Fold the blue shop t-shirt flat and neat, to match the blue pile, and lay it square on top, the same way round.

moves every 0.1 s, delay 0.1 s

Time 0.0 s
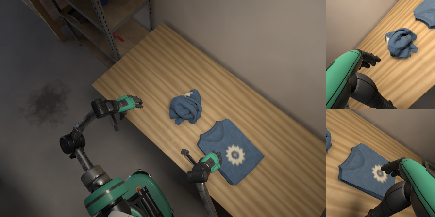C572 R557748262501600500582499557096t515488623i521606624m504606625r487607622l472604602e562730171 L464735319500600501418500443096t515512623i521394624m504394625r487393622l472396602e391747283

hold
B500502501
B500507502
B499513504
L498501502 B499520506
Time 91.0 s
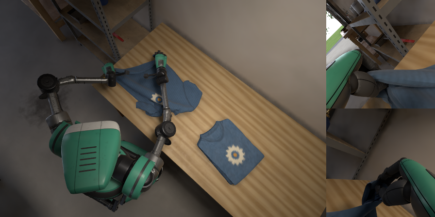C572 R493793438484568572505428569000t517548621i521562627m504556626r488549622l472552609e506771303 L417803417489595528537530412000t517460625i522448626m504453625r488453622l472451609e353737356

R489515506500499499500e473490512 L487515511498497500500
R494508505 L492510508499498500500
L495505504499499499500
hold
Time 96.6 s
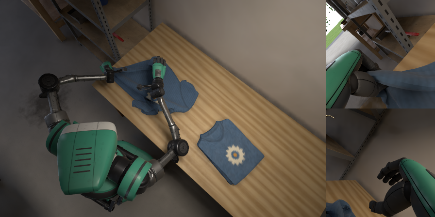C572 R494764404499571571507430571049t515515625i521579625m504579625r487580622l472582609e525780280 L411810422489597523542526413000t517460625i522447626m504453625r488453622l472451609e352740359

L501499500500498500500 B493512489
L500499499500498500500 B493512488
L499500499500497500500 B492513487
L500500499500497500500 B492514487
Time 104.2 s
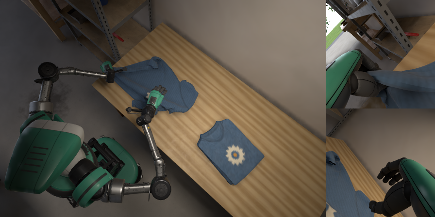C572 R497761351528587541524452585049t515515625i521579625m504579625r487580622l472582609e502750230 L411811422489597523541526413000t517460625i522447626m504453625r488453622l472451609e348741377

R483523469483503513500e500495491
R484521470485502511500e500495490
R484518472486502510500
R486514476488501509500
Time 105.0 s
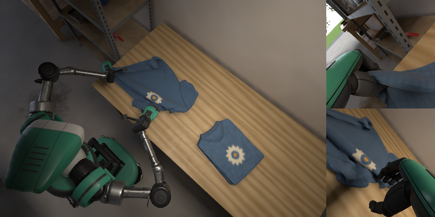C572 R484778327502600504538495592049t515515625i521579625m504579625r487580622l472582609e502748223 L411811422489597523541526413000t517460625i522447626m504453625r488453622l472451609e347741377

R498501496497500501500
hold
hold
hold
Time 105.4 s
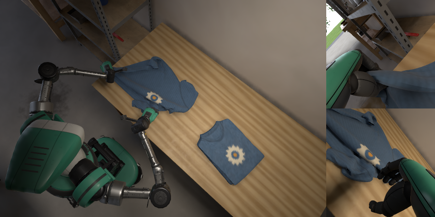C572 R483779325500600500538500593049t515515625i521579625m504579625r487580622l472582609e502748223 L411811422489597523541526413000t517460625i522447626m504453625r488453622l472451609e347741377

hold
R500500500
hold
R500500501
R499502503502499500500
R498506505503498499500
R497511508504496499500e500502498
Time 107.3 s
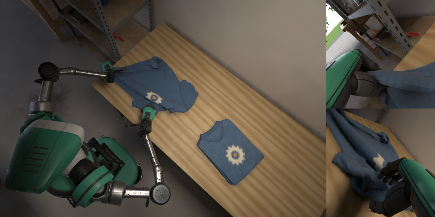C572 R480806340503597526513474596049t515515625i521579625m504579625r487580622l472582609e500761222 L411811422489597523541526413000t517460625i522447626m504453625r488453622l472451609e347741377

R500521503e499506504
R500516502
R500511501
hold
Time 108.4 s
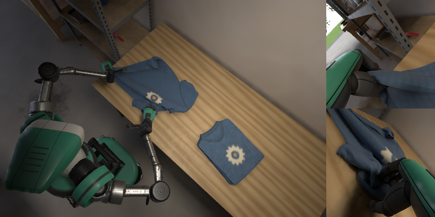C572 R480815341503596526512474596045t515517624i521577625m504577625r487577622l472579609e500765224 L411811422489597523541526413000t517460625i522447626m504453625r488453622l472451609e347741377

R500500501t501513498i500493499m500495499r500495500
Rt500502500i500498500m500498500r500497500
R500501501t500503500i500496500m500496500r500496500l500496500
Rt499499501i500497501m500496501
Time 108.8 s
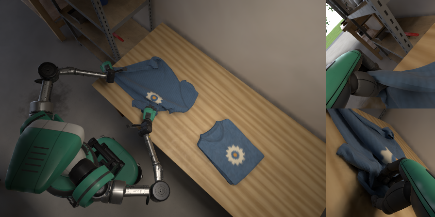C572 R480815342503596526512474596032t516527624i521572625m504574625r487572622l472574609e500765224 L411811422489597523541526413000t517460625i522447626m504453625r488453622l472451609e347741377

Rt499503500r500494500l501495500
R500500500t500503500i500495500m500495500
R500500501t500504500i500494500m500494500r500494500l500495500
R500501501t500504500i500494500m500494500
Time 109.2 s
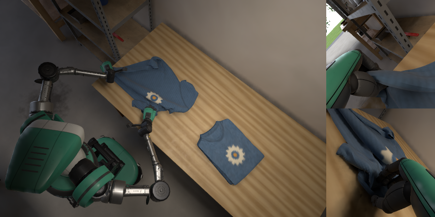C572 R480816342503596526512474596028t515527624i521569626m504570626r487567622l473569609e500765224 L411811422489597523541526413000t517460625i522447626m504453625r488453622l472451609e347741377

Rt500504500i500494500m500495500r500495500l500495500
R500501501499500500500t500504500i500495500m500494500
Rt500504500i500494500m500494500r500495500l500495500
Rt500504500m500495500l500496500
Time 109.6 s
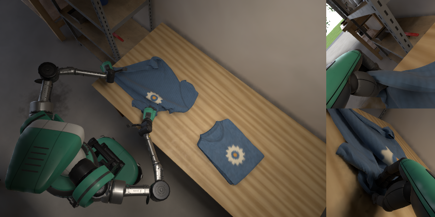C572 R480816342503597526512474596016t515531624i521561626m504563626r487561622l472564609e500766225 L411811422489597523541526413000t517460625i522447626m504453625r488453622l472451609e347741377

R500500500t500504500i500494500m500494500r500494500l500495500
Rt500504500i500493500m500494500r500494500l500495500
R501501501t500504500i500493499m500494499r500494500l500495500
Rt500505500i500492498m500494499r500494499l500495500
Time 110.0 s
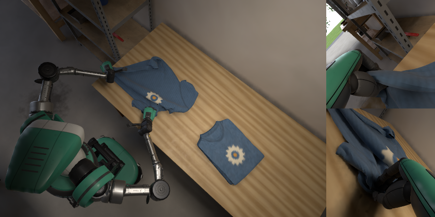C572 R480816342503597525512474596005t515536624i521555626m504556626r487555622l472558609e500766225 L411811422489597523541526413000t517460625i522447626m504453625r488453622l472451609e347741377

R500500500t499505500m500494499r500494499l500495500
Rt500507500m500495500l500495500
Rt500509498i499496499m500498499l501496500
Rt503527489i498486495m501493496
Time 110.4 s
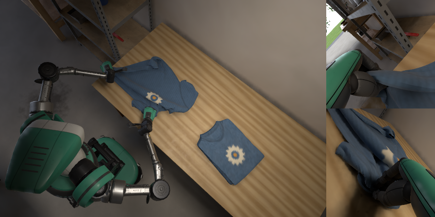C572 R480817343503597525512474596000t515537626i522551626m504551626r487548621l472552609e500766226 L411811422489597523541526413000t517460625i522447626m504453625r488453622l472451609e347741377

Rt506543476i497476488m501487492
Rt507548469i496472485m501485491
Rt507547470
Rm498485492
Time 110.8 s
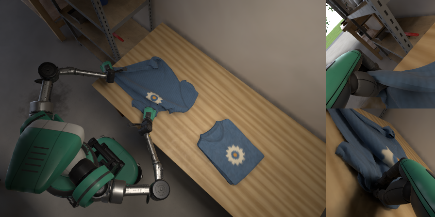C572 R480817343503597525512474596000t515540625i522551626m507551626r487547621l473549609e500766225 L411811422489597523541526413000t517460625i522447626m504453625r488453622l472451609e347741377

hold
hold
hold
R500497499500501499500
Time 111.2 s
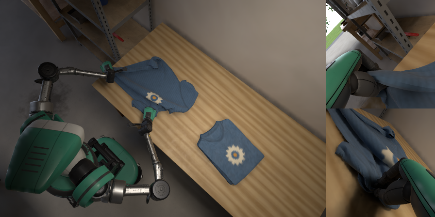C572 R480817343503597525512475596000t514541625i522551626m504551626r487547621l473549609e500766226 L411811422489597523541526413000t517460625i522447626m504453625r488453622l472451609e347741377

R501493498501502499500
R502487497501502500500
R502483496501503500500
R502478495501503500500
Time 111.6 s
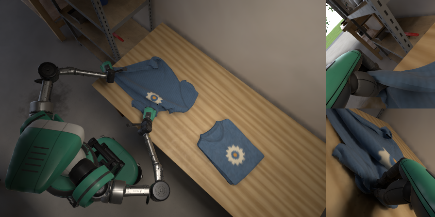C572 R481813342504596526514474595000t514541625i522551626m504551626r487547621l473549609e500765224 L411811422489597523541526413000t517460625i522447626m504453625r488453622l472451609e347741377

R503477495501503499500
R503478495502503499500
R502481496502503500500
R502485496501503500500
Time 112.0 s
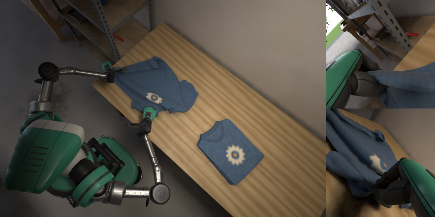C572 R482804340506596528518471594000t514541625i522551626m504551626r487547621l473549609e500762222 L411811422489597523541526413000t517460625i522447626m504453625r488453622l472451609e347741377

R502489497
R500494499
R500498500
hold
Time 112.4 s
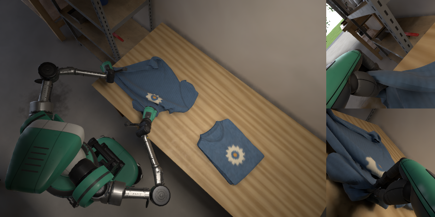C572 R483800339507596529520471593000t514541625i522551626m504551626r487547621l473549609e500761221 L411811422489597523541526413000t517460625i522447626m504453625r488453622l472451609e347741377

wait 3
R502496499500501500500 L501495500
R504491499501501500500 L503490499
R507485500501501500500 L505482498500499500500
R509481500501502499500e501490498 L506477498
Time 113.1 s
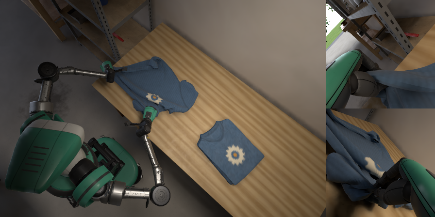C572 R483799339507596529521470593000t514541625i522551626m504551626r487547621l473549609e500761220 L412809422489597523541526413000t517460625i522447626m504453625r488453622l472451609e348740377

R513477500501503499500e501489499 L508471499500499500500
R514475500502503499500e501489497 L510468499500499500500
R515474501502503500500 L510467498500498500500
R515472501502503500500 L511466499
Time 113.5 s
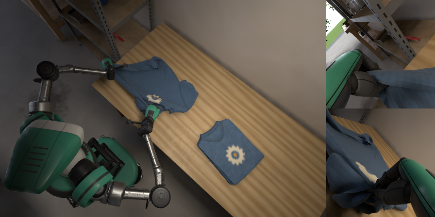C572 R488790339508595530524469592000t514541625i522551626m504551626r487547621l473549609e501757220 L415798421488597523543526413000t517460625i522447626m504453625r488453622l472451609e349737376

R515472501502503500500 L511467499500499500500
R514472502502502499500 L511467499500499500500e509487497
R514472502502502499500 L511467499501499501500e512485496
R515471502503503498500 L512467499502499501500e513487496
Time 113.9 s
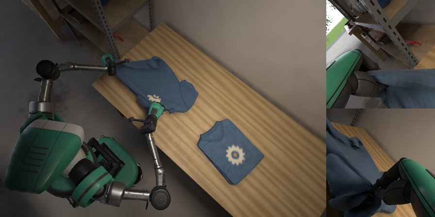C572 R494779340510594533527466590000t514541625i522551626m504551626r487547621l473549609e501753219 L419784421488597523544526414000t517460625i522447626m504453625r488453622l472451609e352732375

R515472502504503498500 L512467500503499501500e513487496
R516473502505503498500 L512468500504499502500e514489495
R516471502505502498500 L512467500504500502500e515487494
R515471502505502498500 L513468499503500502500e514487493
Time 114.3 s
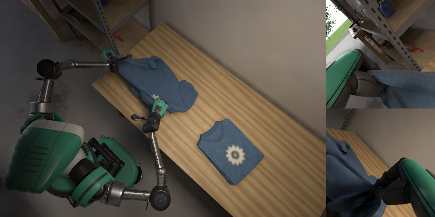C572 R501768341513592537530461587000t514541625i522551626m504551626r487547621l473549609e501750219 L424771421486595526545530416000t517460625i522447626m504453625r488453622l472451609e358727373

R515471503505503498500 L513467500503499502500
R515471503505503498500 L513468501504499502500
R516472503505502498500 L513468501504500501500
R516471504505502498500 L513468501504500501500
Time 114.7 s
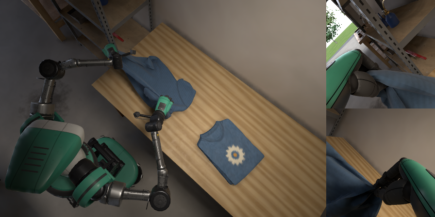C572 R507756342517589542532454583000t514541625i522551626m504551626r487547621l473549609e502748220 L429758421483594530545535418000t517460625i522447626m504453625r488453622l472451609e364722370

R516470504505503498500e500490505 L514467501504500502500
R516470504504503497500 L514467501504500502500
R516470504505503497500 L514467501504500502500
R516472504505502498500 L514469502504499502500
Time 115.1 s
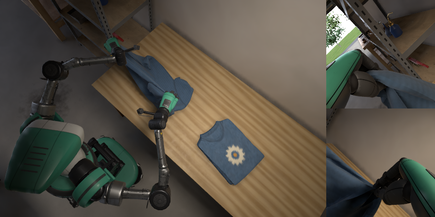C572 R514743344521585548533448579000t514541625i522551626m504551626r487547621l473549609e502745222 L435744421481592535544540419000t517460625i522447626m504453625r488453622l472451609e372717366

R517470505505502498500 L515469502504499501500
R517470505504503498500 L515468502504500501500
R516470505505503498500 L515468502504500502500
R516469505505503498500 L515468503504500502500
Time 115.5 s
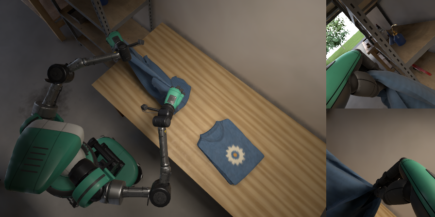C572 R521732347525582552534443574000t514541625i522551626m504551626r487547621l473549609e502742226 L441732422478590539544544422000t517460625i522447626m504453625r488453622l472451609e381715360

R516473505504502498500 L514471502504500501500
R514476504504502498500 L513475502503500501500
R510482503503502498500 L510481502503500501500
R507487502503501499500 L506486501
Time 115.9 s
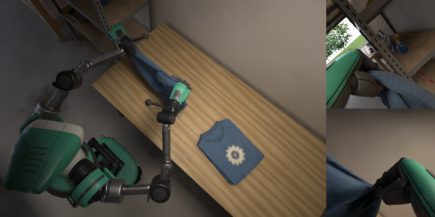C572 R528721349528578556535438570000t514541625i522551626m504551626r487547621l473549609e502740230 L447720423476588542543548424000t517460625i522447626m504453625r488453622l472451609e394715351

R503492501
L500497501
hold
L500499500501499500500
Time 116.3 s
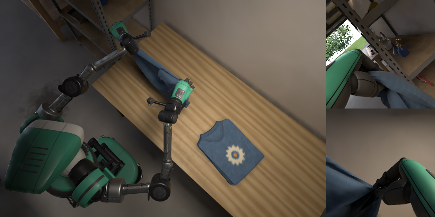C572 R530717350529576557535436568000t514541625i522551626m504551626r487547621l473549609e501739232 L449717424476587543543549424000t517460625i522447626m504453625r488453622l472451609e400716345

hold
hold
hold
hold
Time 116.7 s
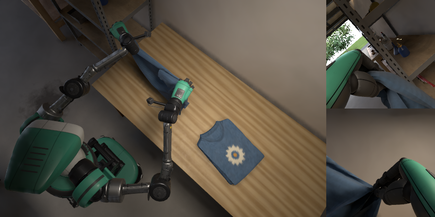C572 R530717350529576558535435568000t514541625i522551626m504551626r487547621l473549609e501739232 L449717424475587543543550425000t517460625i522447626m504453625r488453622l472451609e401717344

hold
L499499500
hold
hold
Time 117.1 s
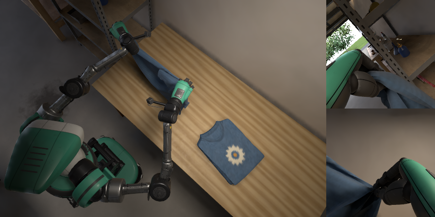C572 R529717350529576557535435568000t514541625i522551626m504551626r487547621l473549609e501739232 L449717424475587543543550425000t517460625i522447626m504453625r488453622l472451609e401717344

hold
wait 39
R504500504500501499500e500497503 L503499503501503500500
R508500509501501499500e499497505 L507499508503506501500
R513500515502501499500 L512500514505509501500
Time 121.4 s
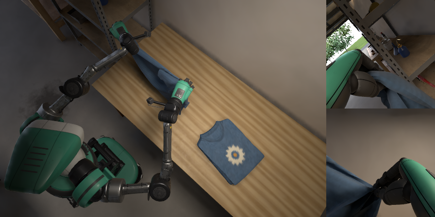C572 R530717350530576557535435568000t514541625i522551626m504551626r487547621l473549609e501738232 L449717424476586544542550425000t517460625i522447626m504453625r488453622l472451609e401717345

R516499519504501498500 L516500519507511501500
R520503522504501497500 L519504522508514501500e497509511
R522502524505501497500e498502522 L521503524509516501500e490507517
R522503524505501497500 L521503524509517500500
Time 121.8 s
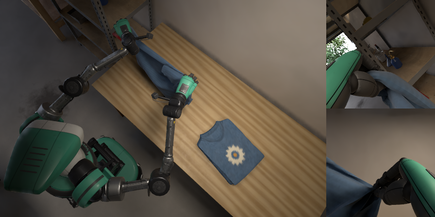C572 R536717357532573560534432565000t514541625i522551626m504551626r487547621l473549609e501739239 L455717431482582555530558424000t517460625i522447626m504453625r488453622l472451609e399719347

R519499522506501497500 L518500522510517500500
R515504518505502497500 L515504518510518501500
R514503517505502497500 L513505517509518501500
R513503515505501497500 L511506515509518500500
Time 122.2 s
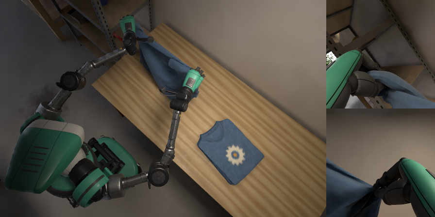C572 R545718367535568564533427560000t514541625i522551626m504551626r487547621l473549609e499739247 L463718441495573568511568427000t517460625i522447626m504453625r488453622l472451609e392720355

R511505513505501497500 L509507513509517500500
R508505510505502497500 L506507510509517501500
R505505507505502497500 L503507507509517501500
R503506503504501497500 L500509504507515500500
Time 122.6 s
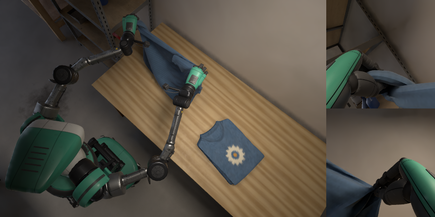C572 R549721373539563568531422554000t514541625i522551626m504551626r487547621l473549609e498742253 L468720447511564576493577436000t518460624i522447626m504453625r488453622l472451609e382721363

R500510502503501498500 L499512502505511500500
R499519500501501500500 L498521501502505501500
R498531500498500502500 L497531500498500501500e494507504
R497540499497500502500 L497540499496497501500e499508503
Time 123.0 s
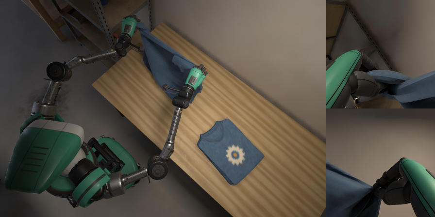C572 R550725374541559569530419551000t514541625i522551626m504551626r487547621l473549609e498746253 L469725448522559578484581444000t518460624i522447626m504453625r488453622l472451609e373723368

R496544498497500502500e502519491 L495544498496496501500
R495543497496500502500 L495543498496496501500
R494534496496500502500 L494535497495495500500
R491531493493500504500 L492531494491492500500
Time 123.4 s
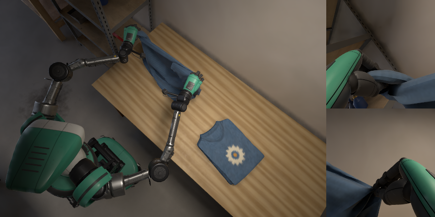C572 R549742374540563567532423555000t514541625i522551626m504551626r487547621l473549609e499753250 L467742448518563576485578439000t518460624i522447626m504453625r488453622l472451609e372727370

R490525491491500505500 L491524491488490500500
R487521487490500506500 L488520487487489500500
R483519483490500506500 L484519484487489499500
R479518479490500506500 L480518480487489499500
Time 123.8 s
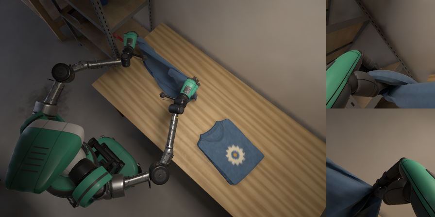C572 R545754370535573559537431563000t514541624i522551626m504551626r487547621l473549609e499756246 L463754444509574567494568427000t518459624i522447626m504453625r488453622l472451609e374730370

R477517477489500506500e504496479 L478517478486488499500
R475516475489500506500e503496478 L476516476486488499500
R473515473490500506500e503496478 L475515475486488499500
R472516472490499507500 L474515474486489499500e488499504
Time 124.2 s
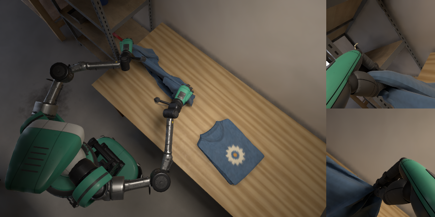C572 R535762361529583548542444571000t514542624i522551626m504551626r487547621l473549609e501755237 L454762435501585553508553415000t518459624i522447626m504453625r488453622l472451609e371731371

R472516471489499506500 L473516473486489499500e487496503
R472515471489500506500m501484491 L473515473486489499500e488496503
R472515472489500506500 L473515474486488500500e489500503
R473518473489500507500 L475518475486488500500e490503503
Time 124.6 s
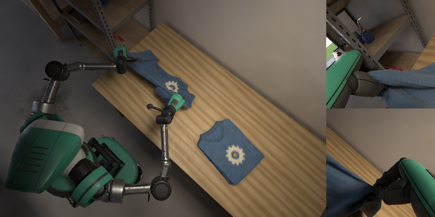C572 R524769348522591536546458578000t514542624i522551626m504551626r487547621l473549609e502754228 L443769424496593536523536409000t518459624i522447626m504453625r488453622l472451609e365730373

R475517475490500506500 L477517478486489499500
R476519476490500506500 L478518479486490497500
R477520478490500506500 L478521480487490495500
R478520479491500506500 L479521482488491494500
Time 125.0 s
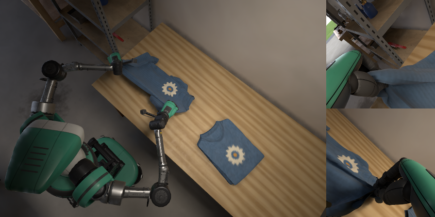C572 R513777337514596523549473583000t514542624i522551626m505551626r487547621l473549609e501754222 L434777413494598517537518409000t518459624i522447626m504453625r488453622l472451609e360732374

R479521480491501505500 L479522482488492494500
R479522480492501505500 L479521482488492493500
R479522480492501505500 L479522482488491493500
R479523479491501505500 L479522483488491493500e474508501
